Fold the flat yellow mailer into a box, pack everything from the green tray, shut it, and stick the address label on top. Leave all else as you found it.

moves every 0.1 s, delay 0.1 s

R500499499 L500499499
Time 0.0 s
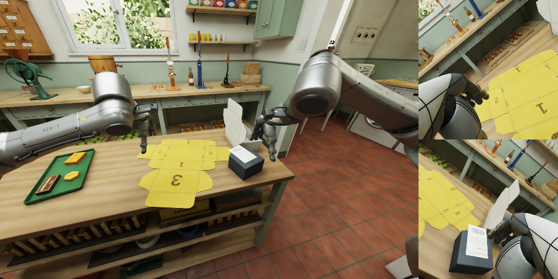C532 R545571349500600500485500599104t509490633i525612635m507613635r489613631e630548309 L443576365500600500515500401103t509510633i525388635m506387635r489387631e373554297 E491532

R500498499 L500498499
R500494499e499496501 L500494499e501496501
R499489499e499490501 L499489499e500490501
R499483498e499485501 L499483498e500485501
R500479498e498483502 L500479498e501483501
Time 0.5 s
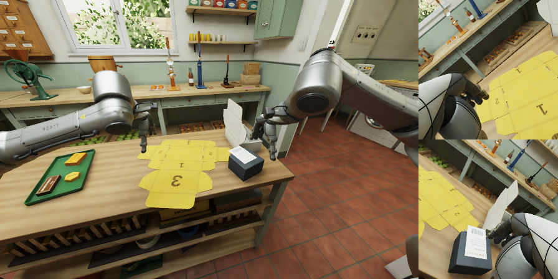C532 R545571349500600500485500599104t509490633i525612635m507613635r489613631e630548308 L443575365500600500515500401103t509510633i525388635m506387635r489387631e373554297 E491532

R500474499e498480502 L500475499e501479502
R500477499e498480502 L500477499e501479501
R499478499e499480502 L499478499e501480501
R499477499e499479502 L499477499e501479501
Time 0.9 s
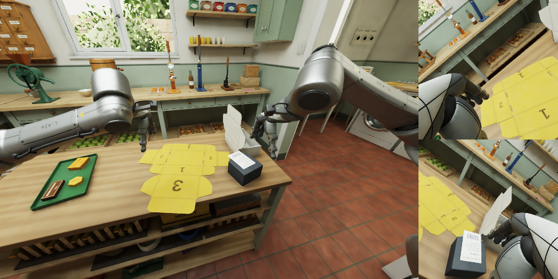C532 R545570349500600500485500599104t509490633i525612635m507613635r489613631e630547309 L443574365500600500515500401103t509510633i525388635m506387635r489387631e374553297 E491532

R500475499e499478501 L499475499e501477501
R500478498e499480501 L500478498e501479501
R500478498e499480501 L500478498e501480501
R499479499e500481501 L500479499e500480501
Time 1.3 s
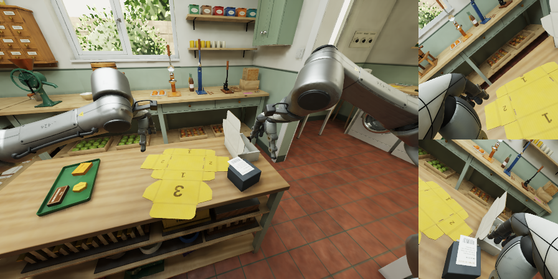C532 R545570349500600500485500599104t509490633i525612635m507613635r489613631e630547309 L443574364500600500515500401103t509510633i525388635m506387635r489387631e374553297 E491532

R499480499e499481501 L499480499e501481501
R499482499e500484501 L499482499e500483501
R500480499e499483502 L500480499e501483501
R500478499e499481502 L500478499e501481501
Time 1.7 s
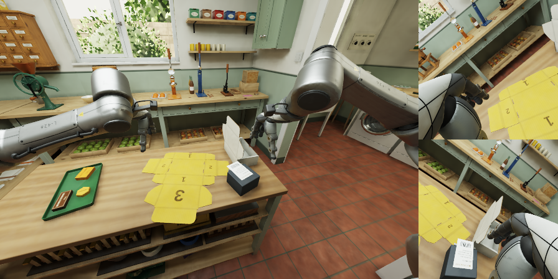C532 R545570349500600500485500599104t509490633i525612635m507613635r489613631e630547309 L443574364500600500515500401103t509510633i525388635m506387635r489387631e374553297 E491532

R500477498e499479501 L500477498e501479501
R500479498e499481501 L499479498e501481501
R499480498e499481501 L499480499e501481501
R499481499e499482502 L500481499e501482501
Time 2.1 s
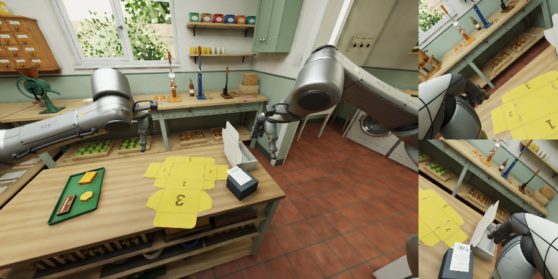C532 R545570349500600500485500599104t509490633i525612635m507613635r489613631e630547309 L443574364500600500515500401103t509510633i525388635m506387635r489387631e374553297 E491532

R500478499e499481502 L500479499e501481501
R500476499e499479501 L500477499e500478501
R500479498e499480501 L499478498e501480501
R499480498e499481501 L499479498e500481501
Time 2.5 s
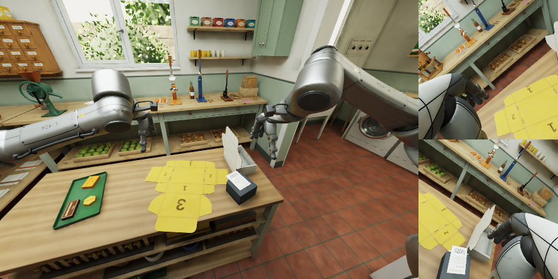C532 R545570349500600500485500599104t509490633i525612635m507613635r489613631e630547308 L443574364500600500515500401103t509510633i525388635m506387635r489387631e374553297 E491532

R499480499e499482502 L500480499e501482501
R500484499e500484501 L500485499e500484501
R500489499e500489501 L500490499e500489500
Re499495501 L500495498
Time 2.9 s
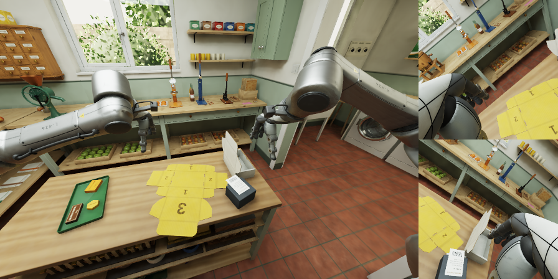C532 R545571349500600500485500599104t509490633i525612635m507613635r489613631e630548308 L443575365500600500515500401103t509510633i525388635m506387635r489387631e374554297 E491532

L499498498
hold
hold
hold
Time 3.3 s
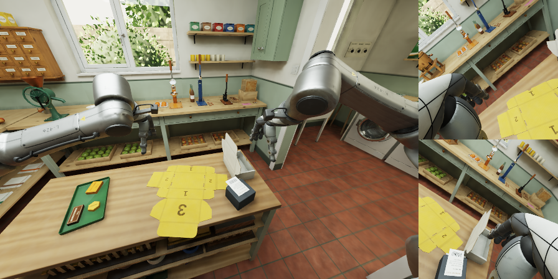C532 R545572349500600500485500599104t509490633i525612635m507613635r489613631e630548308 L443576364500600500515500401103t509510633i525388635m506387635r489387631e373555297 E491532

hold
B504507503
B511519509
B519533516
B524543521
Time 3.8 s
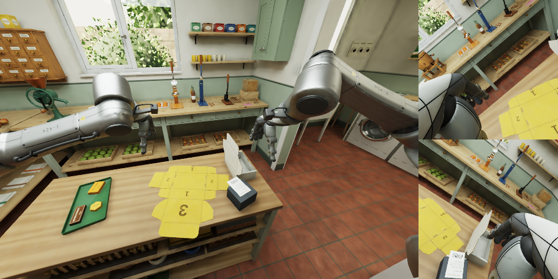C532 R545572350499600500485500599104t509490633i525612635m507613635r489613631e627549310 L443575365499600500515500401103t509510633i525388635m506387635r489387631e370555298 E491532

B526547523
B524544521
B519535517
B512521510
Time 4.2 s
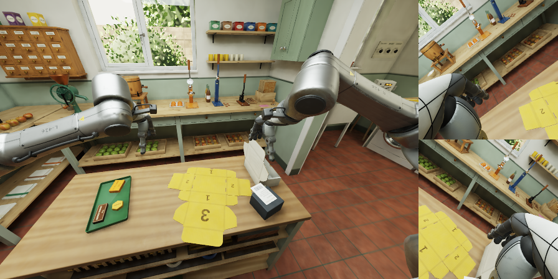C532 R545572349501600499484501599104t509490633i525612635m507613635r489613631e632548308 L443577364501600499515499401103t509510633i525388635m506387635r489387631e375555295 E491532

hold
hold
hold
hold
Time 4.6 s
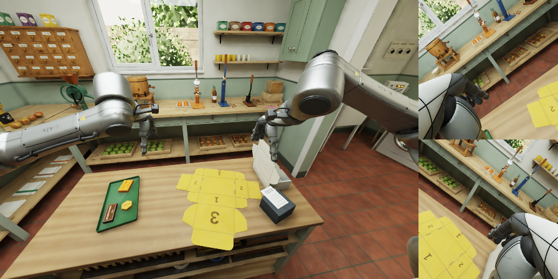C532 R547572349501600500485500599104t509490633i525612635m507613635r489613631e633548307 L444576364500600500515500401103t509510633i525388635m506387635r489387631e375554297 E491532

hold
hold
hold
hold
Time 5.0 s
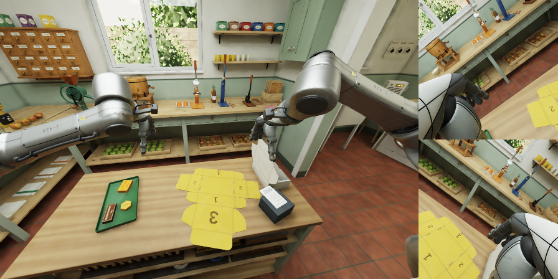C532 R545572349500600500485500599104t509490633i525612635m507613635r489613631e631548308 L443576364500600500515500401103t509510633i525388635m506387635r489387631e374555296 E491532

hold
hold
E500501
E506514
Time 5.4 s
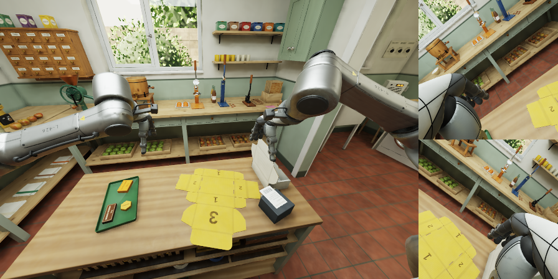C532 R545572349500600500485500599104t509490633i525612635m507613635r489613631e630548308 L443576364500600500515500401103t509510633i525388635m506387635r489387631e373555297 E491532

E517540
E528566
E533577
E528565
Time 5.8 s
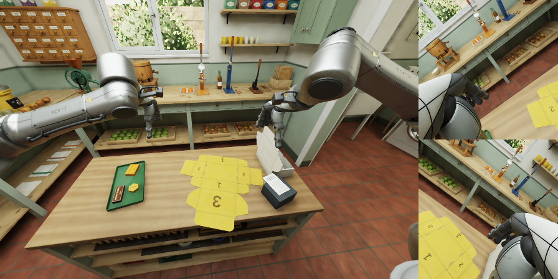C537 R550570348500600500488500599104t509490633i525612635m507613635r489613631e633547304 L448574367500600500511500401103t509510633i525388635m506387635r489387631e376553301 E493537

hold
hold
hold
hold
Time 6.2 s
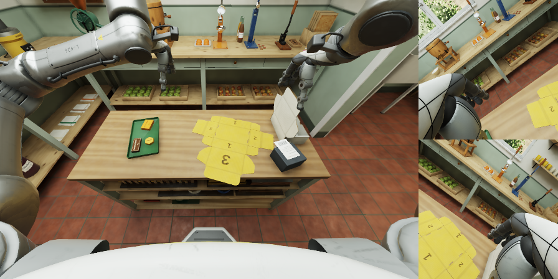C552 R563565344500600500499500600104t509490633i525612635m507613635r489613631e641541290 L464569374500600500500500400103t509510633i525388635m506387635r489387631e385548317 E500552

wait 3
Lt500497501i500497499m500499500
Lt503477505i501486494m500491499r500497499
Lt510438501i503471483m499476495r498485495
Lt517408482i503465475m499460485r495472487
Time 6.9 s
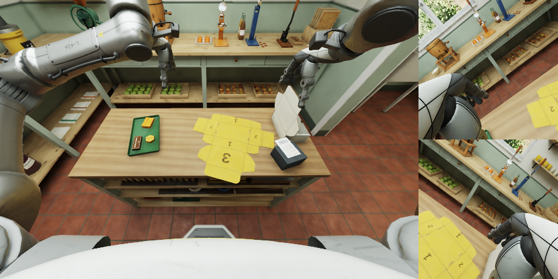C552 R563565344500600500500500600104t509490633i525612635m507613635r489613631e641541290 L464569374500600500500500400103t509508634i525386634m506387635r489387631e385548318 E500552

Lt517414468i503469474m498464482r493465479
Lt513442465i502481481m499478486r495478486
Li501493492m499489490r497489491
Li500498497m500492492r499493493
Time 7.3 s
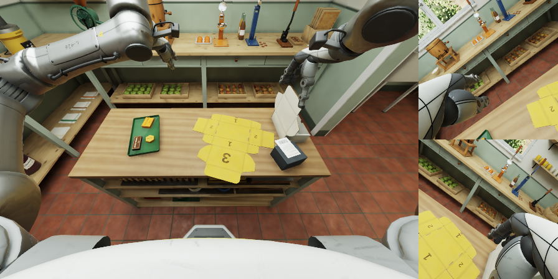C552 R563565344500600500500500600104t509490633i525612635m507613635r489613631e641541290 L464569374500600500500500400045t528406611i529347608m505342618r482350612e385548318 E500552

Li500499499
Rt500503501i500503499m500501500 Li500499499
Rt503523505i501514494m500509499r500503499 Li500499498
Rt510562501i503530483m499524495r498515495 Li500499498
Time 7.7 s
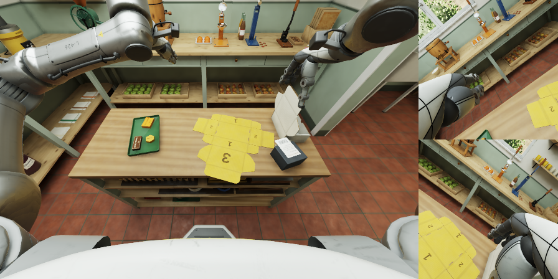C552 R563565344500600500500500600104t509490633i525613635m507613635r489613631e641541290 L464569374500600500500500400038t530395601i528347608m505335610r481344606e385548318 E500552

Rt517592482i503535475m499540485r495528487 Li500498497
Rt517586468i503530474m498536482r493535479
Rt513558465i502515485m499522486r495522486
Rm499513488r497511491
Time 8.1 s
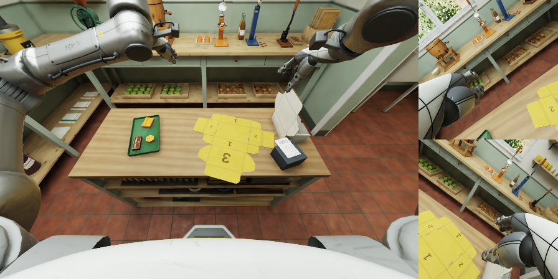C552 R563565344500600500500500600056t524577623i528648613m505652623r484641619e641541290 L464569374500600500500500400039t530395601i529346605m505335610r481343606e385548318 E500552

Ri500502497m500508492r499507493
Ri500501499
Ri500501499
R496501498499500503500i500501499
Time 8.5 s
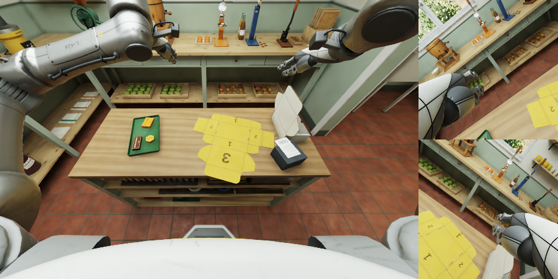C552 R563565343500600500500500600038t530604601i529652608m505665611r481654608e641541290 L464569374500600500500500400039t530395601i529345605m505335610r481343606e385548318 E500552

R490504498497501507500i500501498
R482507497494502513500i500501498e497509505
R474510495490503518500i500501499e498511505
R469510490487504522500i500501499e500517504
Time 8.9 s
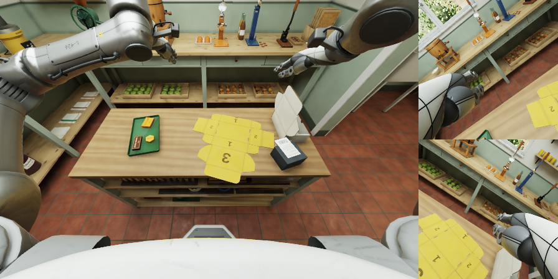C552 R559566343490599495501505600038t530605601i529652608m505666610r481656606e641544291 L464569374500600500500500400039t530395601i529345605m505335610r481343606e385548318 E500552

R465508482485503526500e500519501
R462503476482503528500i500501498e502519500
R461498472478504531500e501520498
R460490471473506534500i500501499e503525496
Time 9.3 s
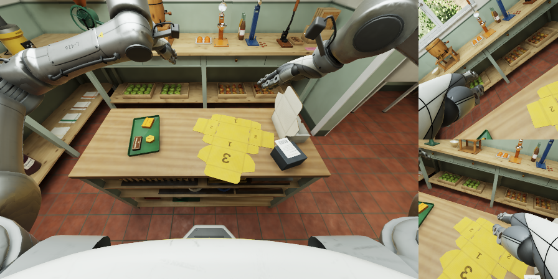C552 R543570336456586476500527596038t530605601i529653608m505666610r481657606e641550291 L464569374500600500500500400039t530395601i529345605m505335610r481343606e385548317 E500552

R462480473468509537500i500501499e502525495
R467470479463512539500e502526493
R474463489458515541500i500502497e502530491
R484457503452518542500i500501498e502532489
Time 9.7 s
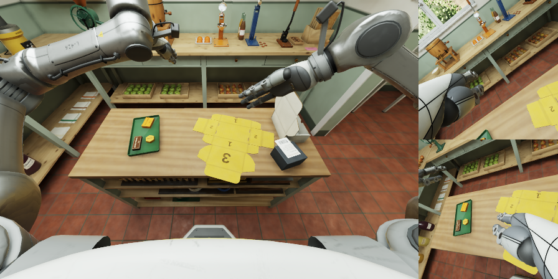C552 R526560324418537456487564576038t530605601i528653608m505666610r481657606e642559289 L464569374500600500500500400039t530395601i529345605m505335610r481343606e385548317 E500552

R496457519446520542500i500502497e502533487
R510463537440522541500i500501499e501534485
R524476554436523541500i500501499e502534482
R536495565433523540500i500501499e502534479
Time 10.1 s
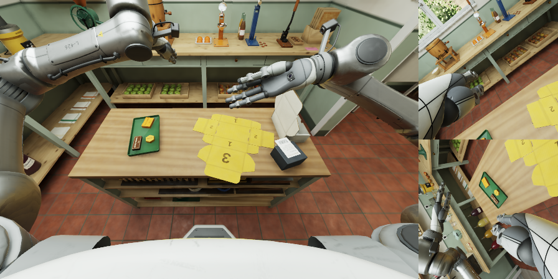C552 R523540333411457486455586523038t530605601i528652609m505666610r481657606e643571284 L464569374500600500500500400039t530395601i529345605m505335610r481343606e385548318 E500552

R546520570430523538500i501502498e502532477
R552546569428523537500i501503496e501529476
R555574562427523536500i500501498e501529473
R554600547426523534500
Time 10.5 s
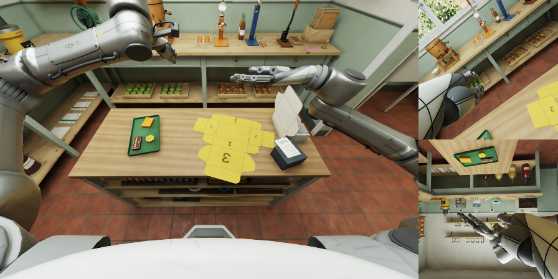C552 R543545366451445567414544474039t530605601i529653607m505666610r481657606e644583274 L464569374500600500500500400039t530395601i529345605m505335610r481343606e385547318 E500552

R549621526425523532500i500500499
R540629503425523530500i500501499e500521474
R523612486431523524500i500501499
R506579478440520516500i501504495
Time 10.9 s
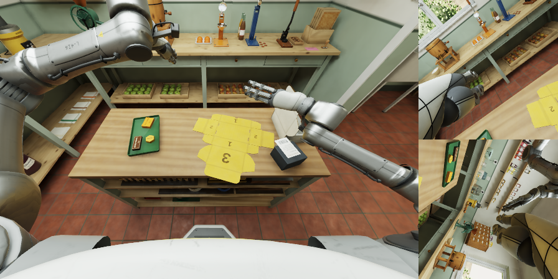C552 R565596380488528595403476495037t530605601i528650610m505666610r481657606e645592262 L464569374500600500500500400039t530395601i529345605m505335610r481343606e385548318 E500552

R498549477450519509500
R496534475456518504500
R498527472460518501500i500503496
R501521469464519499500e498486521
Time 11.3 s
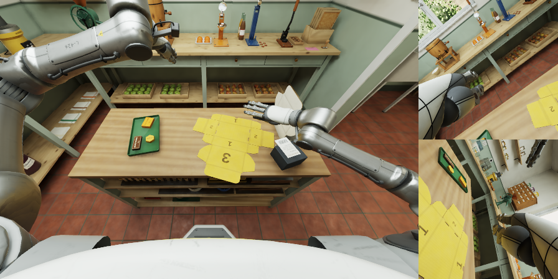C552 R567625369500586551414474544038t530605601i529652609m505666610r481657606e644592266 L464569374500600500500500400039t530395601i529345605m505335610r481343606e385547318 E500552

R504517467468518497500
R505512468472517496500
R505508470476516495500
R506505472479514493500
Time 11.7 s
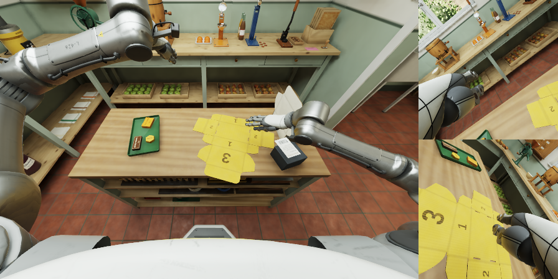C552 R569634354510599504429504570038t530605601i528652609m505666610r481657605e643587272 L464569374500600500500500400039t530395601i529345605m505335610r481343606e385548318 E500552

R506503475482512493500
R506500479485511493500
R506499483489509494500
R505498486492506495500
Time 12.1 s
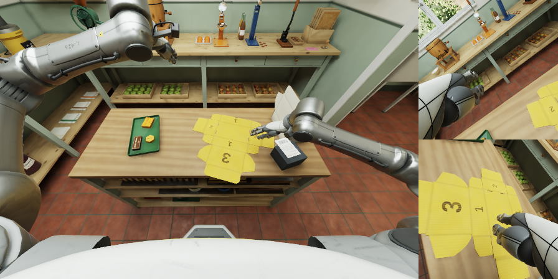C552 R572636343518595475445531578038t530605601i528652609m505666610r481657605e643584277 L464569374500600500500500400039t530395601i529345605m505335610r481343606e385548318 E500552

R503498490494504496500
R501498494
R500499497499501499500
hold
